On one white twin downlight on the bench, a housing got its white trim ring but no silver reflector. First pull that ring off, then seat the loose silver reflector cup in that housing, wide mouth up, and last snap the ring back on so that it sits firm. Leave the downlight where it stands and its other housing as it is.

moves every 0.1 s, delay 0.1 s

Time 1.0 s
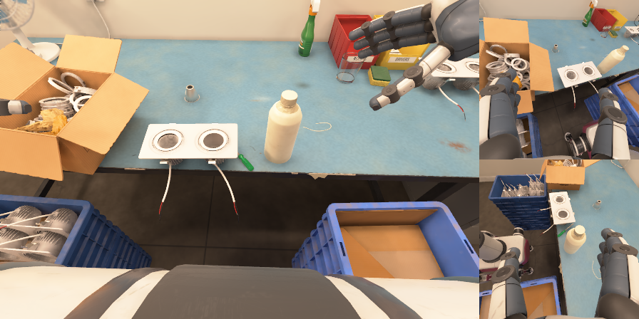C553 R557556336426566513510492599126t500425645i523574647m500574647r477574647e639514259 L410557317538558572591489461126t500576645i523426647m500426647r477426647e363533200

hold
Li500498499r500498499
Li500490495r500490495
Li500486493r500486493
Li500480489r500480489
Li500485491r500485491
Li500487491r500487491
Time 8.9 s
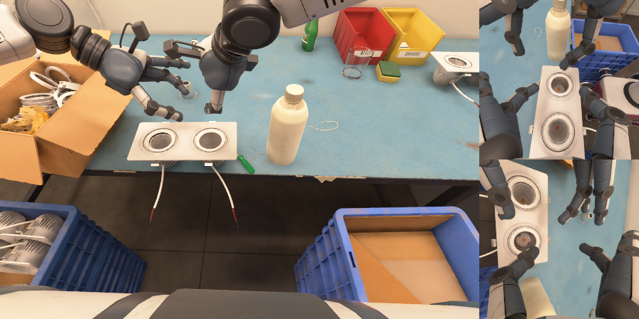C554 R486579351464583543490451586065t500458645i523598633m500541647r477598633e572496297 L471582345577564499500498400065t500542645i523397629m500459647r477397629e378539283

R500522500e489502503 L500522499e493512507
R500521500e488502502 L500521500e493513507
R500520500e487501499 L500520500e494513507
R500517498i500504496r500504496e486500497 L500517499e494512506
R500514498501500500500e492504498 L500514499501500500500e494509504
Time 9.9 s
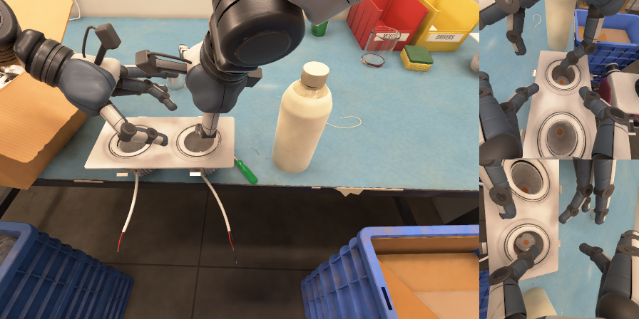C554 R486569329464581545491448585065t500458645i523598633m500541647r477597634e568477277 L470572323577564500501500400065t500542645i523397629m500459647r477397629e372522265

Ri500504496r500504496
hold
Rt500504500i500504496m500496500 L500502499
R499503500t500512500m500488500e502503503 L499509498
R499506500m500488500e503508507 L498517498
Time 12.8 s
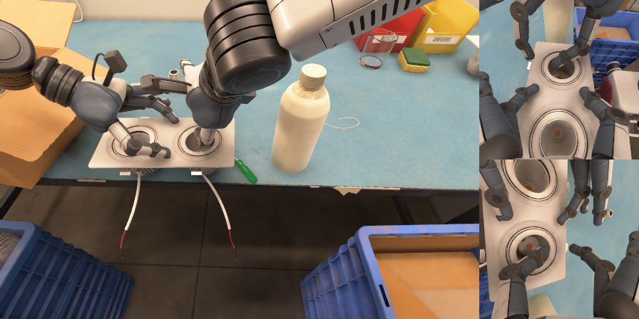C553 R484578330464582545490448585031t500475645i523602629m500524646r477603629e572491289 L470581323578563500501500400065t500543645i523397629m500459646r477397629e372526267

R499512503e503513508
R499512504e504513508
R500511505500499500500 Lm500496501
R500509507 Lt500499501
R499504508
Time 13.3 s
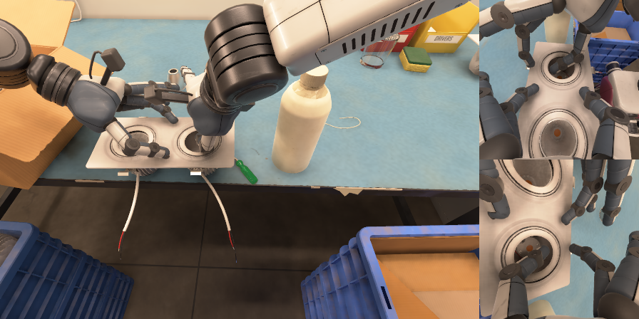C553 R484581330463582545490449585031t500475645i523602629m500524646r477603629e573495291 L469579322578563500500500400065t500543645i523397629m500460646r477397629e371526266

R499502507 Lm500495501
R500500507
R500498505
R500496504
R500496504t500501500
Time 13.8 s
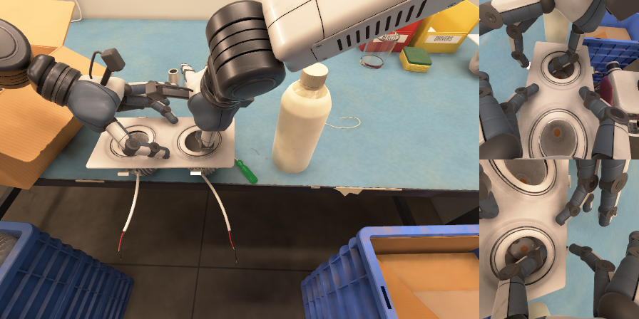C553 R484581333463582545490449585034t500472645i523602629m500524646r477603629e573496292 L469580322577563500500500400065t500542645i523397629m500459646r477397629e371526266

R500496504
R499496504t500505499
R499496503
R500495503t500509498
R501498502t500505499
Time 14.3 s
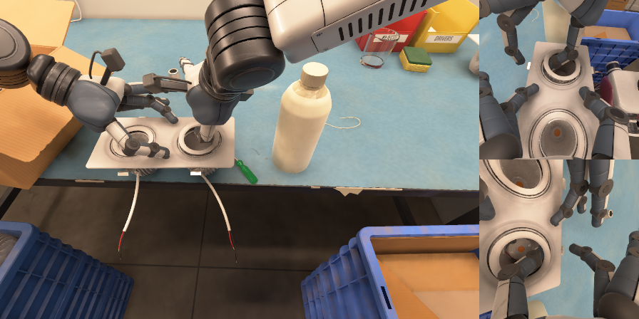C553 R484578334463581545490448585032t500474645i523602629m500524646r477603629e573495291 L469580322577563500500500400065t500542645i523397629m500459646r477397629e371526266

R500500502t500501500 Lt500500501
Lm500495502
hold
R500501502
Lm500495501
hold
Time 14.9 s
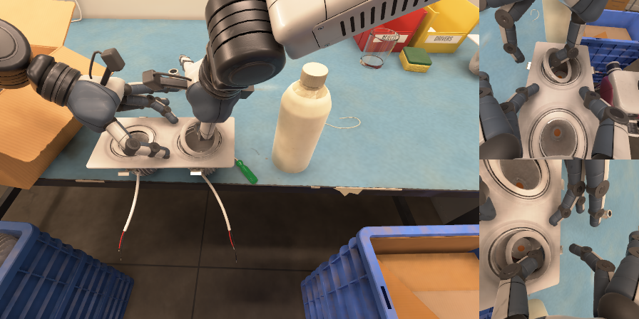C553 R483578334463581545490448585031t500475645i523602629m500524646r477603629e573494291 L469580322577563501501500400065t500542645i523397629m500460647r477397629e371526266

Lm500494501
Lt500499500
R500503502 Lt500500499
Lt500500499m500494500
Lt500501500
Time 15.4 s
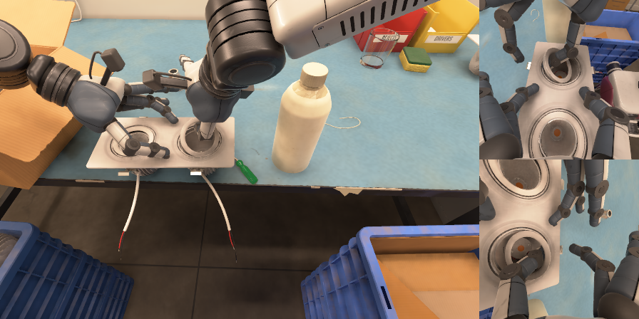C553 R483578334463581545490448585031t500475645i523602629m500524646r477603629e573494291 L469580322577563501501500400066t500543644i523397629m500459647r477397629e371526266

Lt500500501
Rt500499500
Lm500494501
R500502500t500505500m500496500
R501501498t500505500
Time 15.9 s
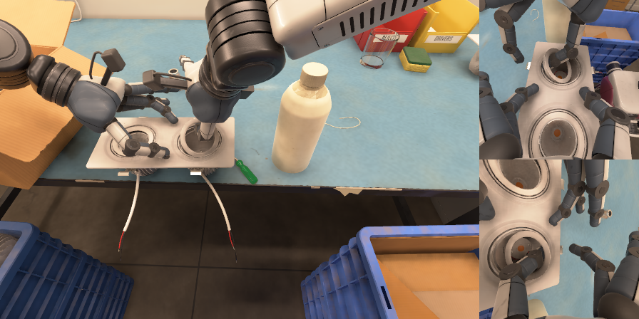C553 R483578334463581545490448585031t500475645i523602629m500524646r477603629e573494291 L470580322577563500501500400066t500543645i523397629m500459646r477397629e371526266

R501501496t500505500m500495500
R501500495t500505500m500496500
R501500494t500505500m500496500 Lt500500501m500494501
R501500494t500505500m500496500
R500501494t500505500m500496500e502501500
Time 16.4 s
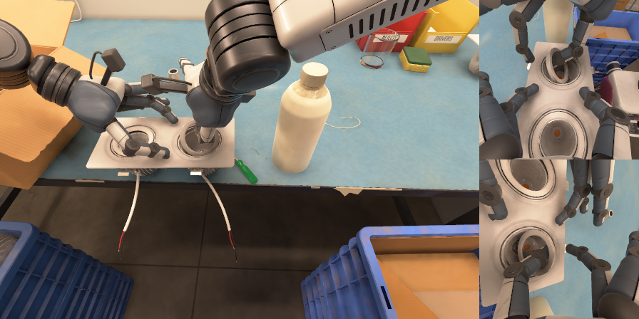C553 R484577330463581545490448585017t500482645i523602629m500517646r477603629e574493290 L470580322577563500501500400066t500542645i523397629m500459646r477397629e371526266

R500501495t500505500m500496500e504505502
R501501496t500505500m500496500e505507503 Lt500500501
R501503497t500505500m500496500e507508504
R500503498t500505500m500495500e503506503 L501510500500499502500t500495501m500503501
R500502499t500505500m500495500e503502501 L499504501500498502500t500495500m500505500
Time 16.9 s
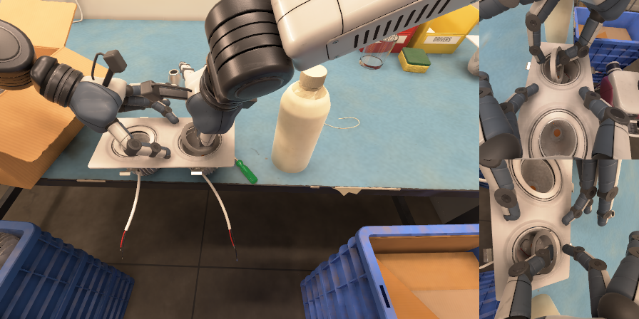C553 R484578327463582545490449585005t500489645i523602629m500511646r477603629e577496291 L469580322577564501501500400065t500542645i523397629m500459646r477397629e371525266

R500500499t500505500m500495500 L496496502500495502500
R500500499t500504500m500495500 L493487504499493502500m500505500
R500494498t500501500m500499500 L492479508499491502500t500497500i500501501m500505500r500501501
R501486498t500504498i500499501m500494497r500498502 L491477513499490503500t500493499i500505504m500510499r500505504
R500479500t500508497i500496504m500489495r500494505e507496496 L491481518499489503500t500499500i500499500m500501500r500499500
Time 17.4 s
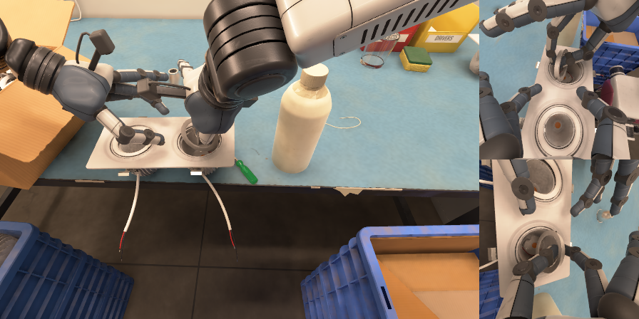C553 R485574326463581545490448585000t500492645i523602629m500507647r477603629e578494290 L466572326574566510514499401052t500537645i523399630m500467646r477399630e370521262

R500472501t500510496i500494505m500486494e512501498 L492486522498489502500i500499499m500498500r500499499
R504466504i500494505r500494505e516499496 L493490524498489502500
R512462510i500494505r500494505e521504497 L494493526498488502500
R519458517i500494505r500494505e525502494 L495495527499488502500t500501500
R525457519i500493505r500493505e525499491 L496497527499489503500
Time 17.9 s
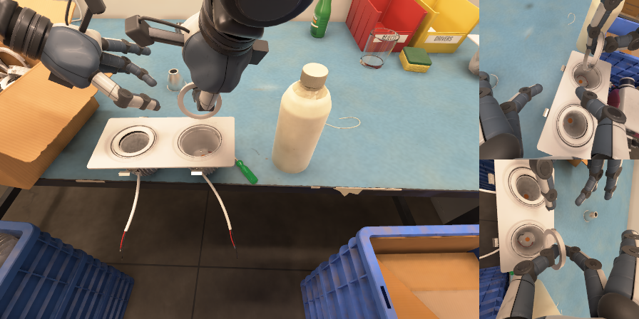C554 R489555330463582545490449585000t500494645i523595636m500506646r477594636e587494287 L462566338568569522534496406054t500536645i523398629m500465646r477398629e373515264

R530458520i500493505e526496488 L496498527499489503500
R534463521i500496503e526499489 L497501527498488502500
R539468521i500496502r500497502e526501487 L497503528498488502500
R543471519i500498501r500497502e527504488 L497503527499488503500
R547477516e531507486 L497503527499488503500
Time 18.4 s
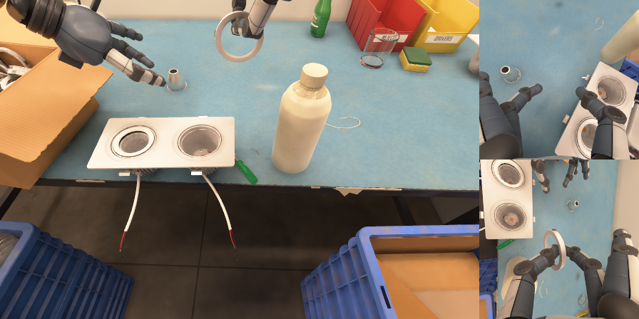C553 R508536340463581545490449585000t500494645i523587641m500506646r477588641e601494281 L460566353559573534553496415054t500537645i523398629m500465646r477398629e380509270

R551486513i500497502e533510485 L498503528499489502500
R554498508e535514483 L498505527498489502500
R554509503e537518481 L498506527498488502500
R552520498i500499500e537521479 L498506528499488503500
R548528493i500501499e535524478 L498506528499488503500
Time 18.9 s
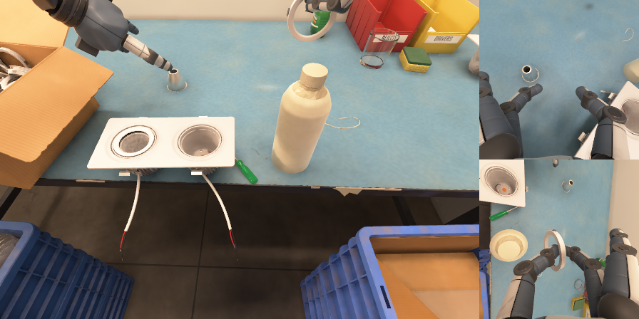C554 R535535344463581545490448585000t500494645i523584643m500506646r477586642e620502271 L459568368548577542570496428054t500537645i523398629m500465646r477398629e389504278

R544533490i500501499 L498507527499488503500
R540537488i500498501 L498509527499488502500
R536542486 L498511527499488502500
R533544485i500497502 L498513527499489502500
R530545484i500498501 L499514524499489503500
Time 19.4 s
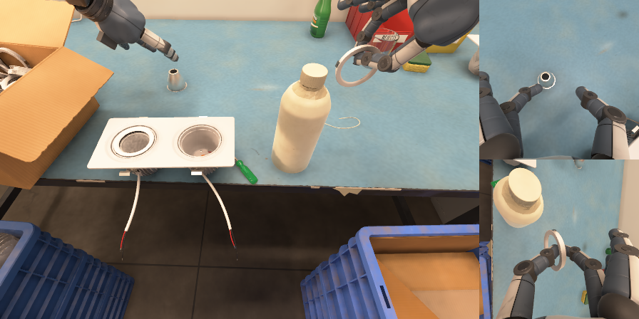C554 R556555337463581545490448585000t500494645i523582644m500506646r477586642e636516258 L457573383536579549583497444054t500537645i523398629m500465646r477398629e402502286

R528546483 L498516522499489503500e524503515
R525548483 L499518518499489502500e522505514
R522548484 L499520514499490502500
R516541486i500499500 L500516509500492502500
R511535490 L500516503500494502500
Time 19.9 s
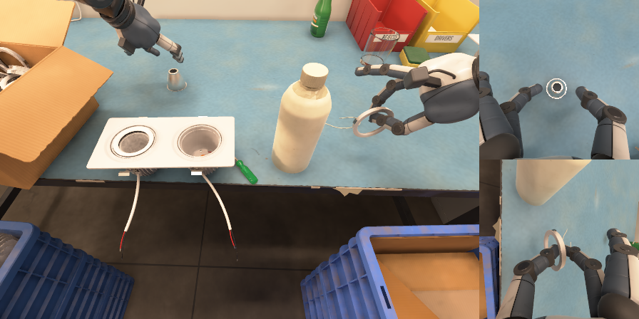C553 R568579329463581545490448585000t500494645i523581644m500507646r477586642e645528245 L456581391523582553592499460054t500537645i523398629m500465646r477398629e413503293

R506524496i500499500 L500513502
R503510498i500498501
R501502499 L500500500500499500500
hold
hold
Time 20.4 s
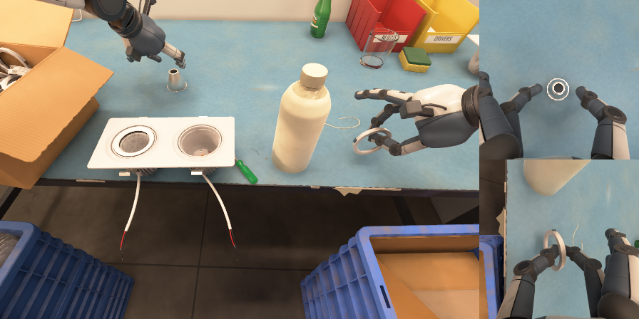C553 R570585328463581545490448585000t500494645i523578645m500506646r477586642e645530244 L456584392521582554593500463054t500537645i523398629m500465646r477398629e416503294

hold
hold
R499499499
R499498499
hold
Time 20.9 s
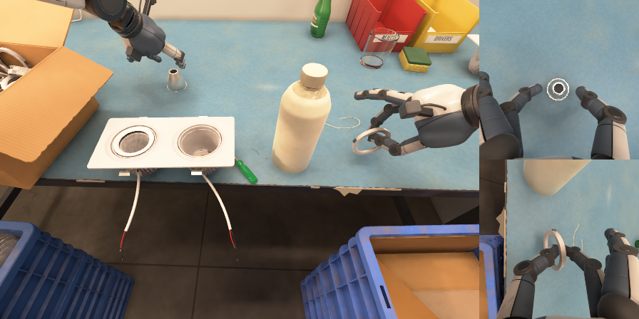C554 R570585327463582545490448585000t500494645i523578645m500507646r477586642e645530244 L456584392521582554593500463054t500537645i523398629m500465646r477398629e416503294

hold
hold
R500507499 L500510501
R501513499 L500519502
R501514501 L500523502
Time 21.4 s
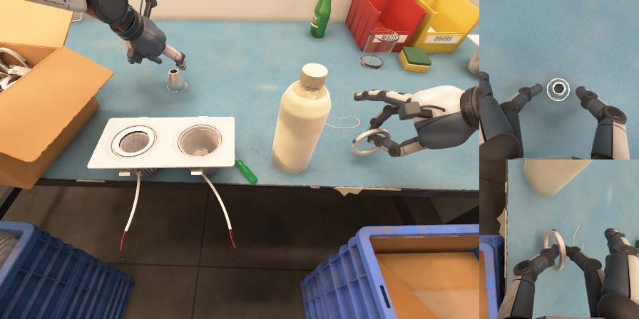C553 R570587327463582545490449585000t500494645i523578645m500507646r477586642e646530244 L456588392521582553593500464054t500537645i523398629m500465646r477398629e417505295

R500511503 L500521502t500496500m500504500
R499507508500501500500e497503509 L501519502t500495500m500505500
R498505514 L501517502
R498507518 L500512502499501500500t500495500m500505500
R498509519 Lt500495500m500505500
